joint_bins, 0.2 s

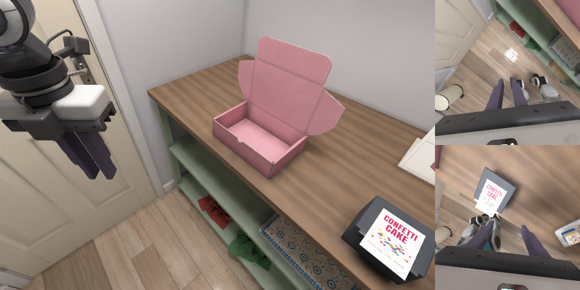R joints 117 108 -92 134 -68 113 -120, 209 -390 1026, -10 15 -98, -46 -89 -9, 78. L joints 116 54 -101 119 109 -92 64, 378 218 1038, 0 0 -100, 0 -100 0, 22. Torso joints 372. Base. Head 0 46. Camera 151 0 1342, 70 0 -72, 0 -100 0

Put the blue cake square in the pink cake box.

83 165 159 113 124 127 103 156 128 128 128 128 128 128 128 43 128 128 128 128 128 128
